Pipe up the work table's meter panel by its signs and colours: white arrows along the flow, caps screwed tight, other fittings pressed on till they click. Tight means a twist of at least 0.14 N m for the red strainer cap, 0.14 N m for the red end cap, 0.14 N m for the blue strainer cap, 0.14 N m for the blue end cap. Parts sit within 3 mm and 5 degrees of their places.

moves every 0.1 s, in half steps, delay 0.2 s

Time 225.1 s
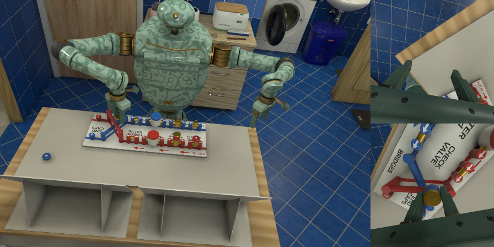C543 R456734497499600499582500442032e392672529 L605721496500600500427500432079e640684557

R617486532500438498500
R617486534500438498500
R619484534502440498500
R619484532502440498500
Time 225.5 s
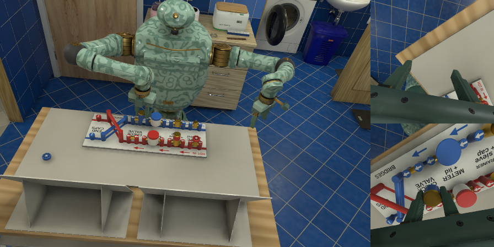C543 R481731503499600500599501484032e411668517 L606721496500600500427500432079e640684557

R617486530500440498500
R611494530500442498500
R601504531500446498500
R573516522500462498500
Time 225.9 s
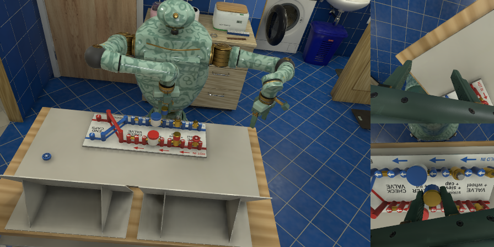C543 R506728510499600500596501528032e435664510 L606721496500600500427500432079e640684557

R542524511500480498500
R516518503500492498500
R504506502
hold
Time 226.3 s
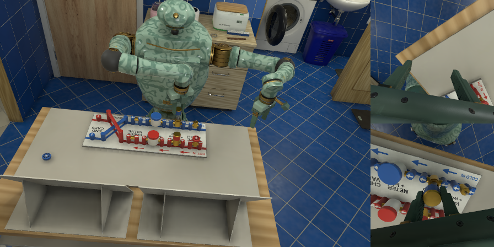C543 R516732512499600500589501546032e446666509 L606721496500600500427500432079e640684557

hold
R502506500
R502512500
R502516502
R502516502500500498500
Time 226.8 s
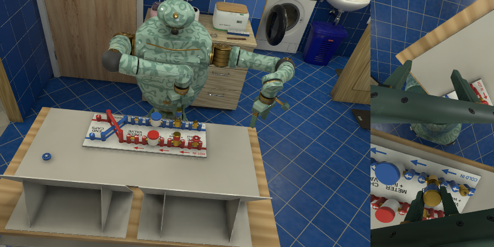C543 R517733512500600500589500546032e446667509 L606721496500600500427500432079e640684557

R500516502
R498518500
R500520500
R500518500
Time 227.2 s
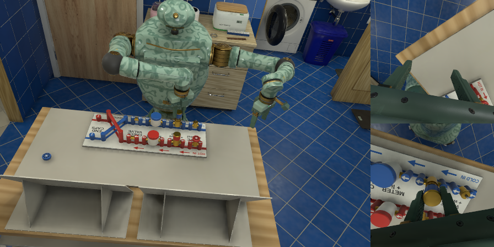C543 R517737513500600500589500546032e446669508 L606721496500600500427500432079e640684557

R500512502
R500506502
hold
hold
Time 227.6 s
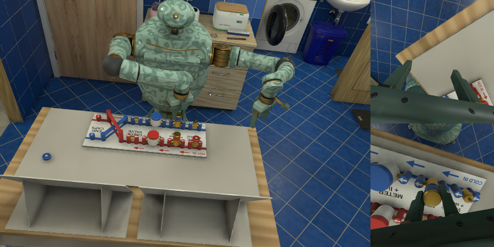C543 R517740512500600500589500546032e447671508 L606721496500600500427500432079e640684557

R500500502500514500500
R500502502500542500500
R500502502502572500500
R500502500502592500500
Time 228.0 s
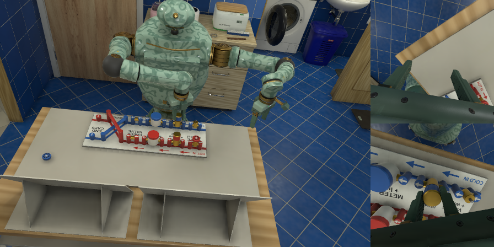C543 R517740512500600500592500538032e446671508 L606721496500600500427500432079e640684557

R500502500500604500500
R500500500500608500500
R500500500500608500500
R500502500500608500500
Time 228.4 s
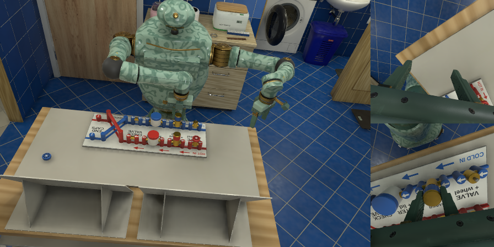C543 R517741512500600500595500470032e446675507 L606721496500600500427500432079e640684557

R500502500502608500500
R500502500502606500500
R500500500500606500500
R500502500502606500500
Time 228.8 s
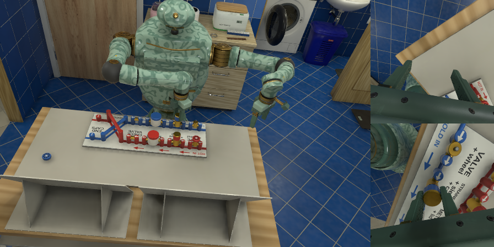C543 R517741512500600499544499410032e445678506 L606721496500600500427500432079e640684557

R500502500502608500500
R500502500502608500500
R500502500502608500500
R500502500502606500500
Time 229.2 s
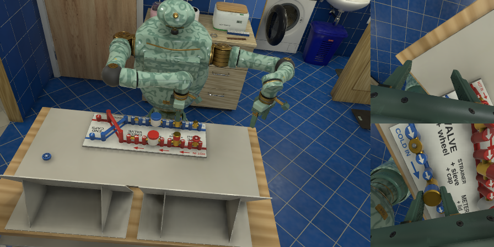C543 R517741513500600499467499406032e445683506 L606721496500600500427500432079e640684557

R500502500502606500500
R500500500502608500500
R500500500502608500500
R500502500502606500500
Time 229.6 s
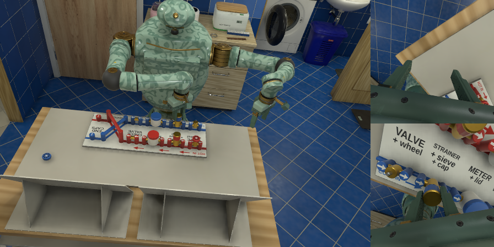C543 R517741513499600499409499458032e445688506 L606721496500600500427500432079e640684557

R500502498502606500500
R500500498502606500500
R500500498502608498500
R500500498502608498500
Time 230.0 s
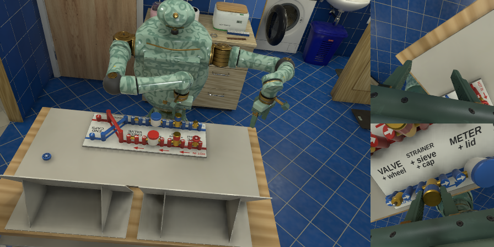C543 R517741513499600500407499536032e446694506 L606721496500600500427500432079e640684557

R500502498502608500500
R500502498502608500500
R500502498502596500500
R500502498502580500500
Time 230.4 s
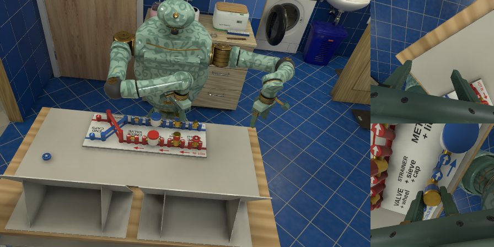C543 R517741513499600500462500593032e447701507 L606721496500600500427500432079e640684557

R500502498502554498500
R500502498502526498500
hold
hold
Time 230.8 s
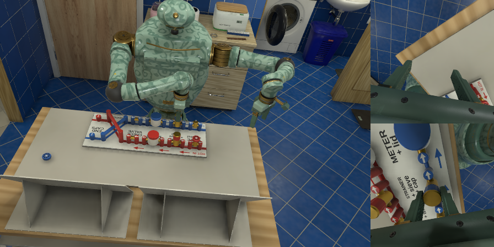C543 R517741513500600500512500599032e447704507 L606721496500600500427500432079e640684557

R500500500500500500500
hold
hold
hold
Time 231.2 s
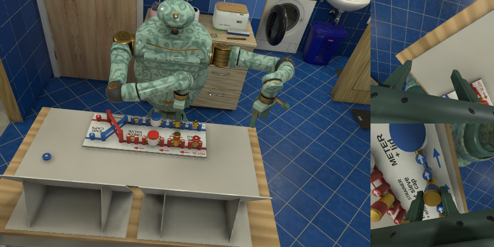C543 R517741513499600500514500599032e448704507 L606721496500600500427500432079e640684557

R500500500500500500500
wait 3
R500500500500500500511
hold
R500502500502496498500
R500500500502468498500
R500498500500434500500e494466494
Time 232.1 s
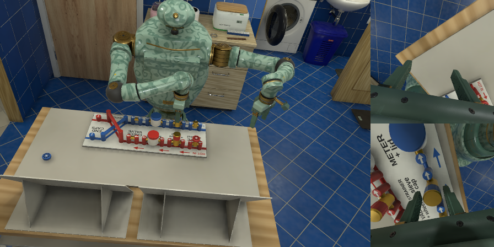C543 R517741513500600500514500599043e447705507 L606721496500600500427500432079e640684557

R500498502498408500500
R498500502500394500500
R498500502500390500500
R500498500500390498500
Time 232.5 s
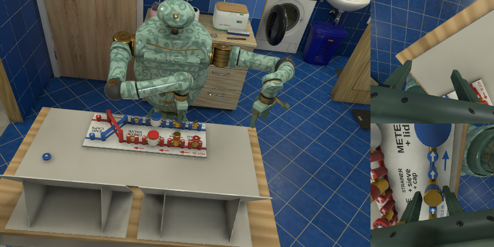C543 R517741513500600500461500592043e446697506 L606721496500600500427500432079e640684557

R500498502500390498500
R498498502500390500500
R500498502498390500500
R500498500498390498500
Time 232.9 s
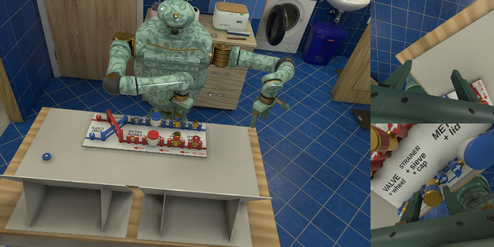C543 R517741513500600500406500534043e445689506 L606721496500600500427500432079e640684557

R500498500500388498500
R500498500500388500500
R500500502500390500500e502480502
R500500502500390498500
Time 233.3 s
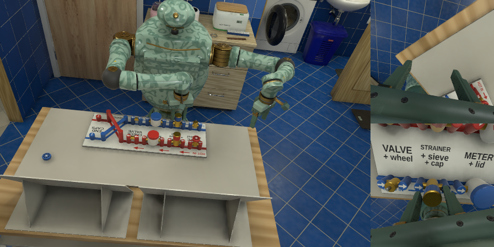C543 R517741512500600500412500453043e446682506 L606721496500600500427500432079e640684557

R498498500500390498500
R498498500500388500500
R500498502500388500500
R500498502500390498500
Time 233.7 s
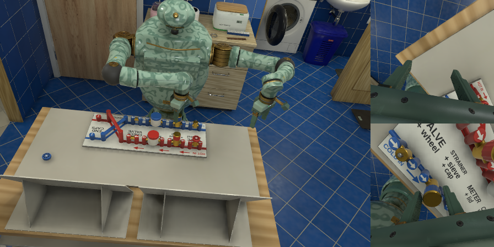C543 R517741512500600500475500403043e446677507 L606721496500600500427500432079e640684557

R500498502500390498500
R500500500500388500500
R500498500500388500500
R500498502500390500500e500490502
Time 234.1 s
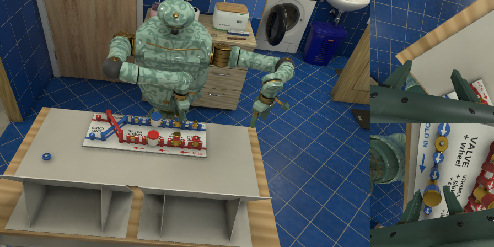C543 R517741512500600500555500417043e446672508 L606721496500600500427500432079e640684557

R500498502500390498500
R500500502500388498500
R500500500500388500500
R498498502500396500500
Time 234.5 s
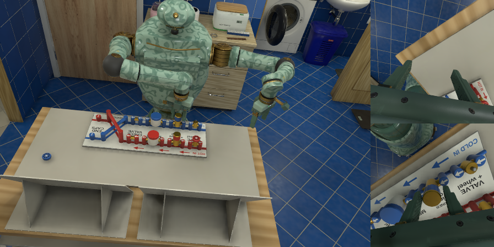C543 R517741512501600500599500485043e447669508 L606721496500600500427500432079e640684557

R500498502500428500500
R500500502500464500483
R500500500
R498498500500508500500
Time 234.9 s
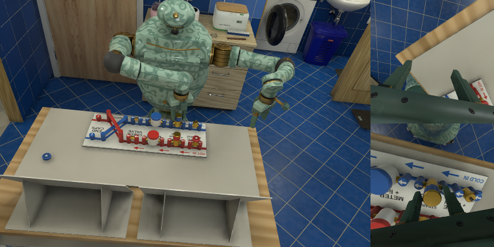C543 R517741513500600500588500547043e448667509 L606721496500600500427500432079e640684557

R500498500500534500500
R500498500500562500500
R500498500500586500493
R500498500500602502500
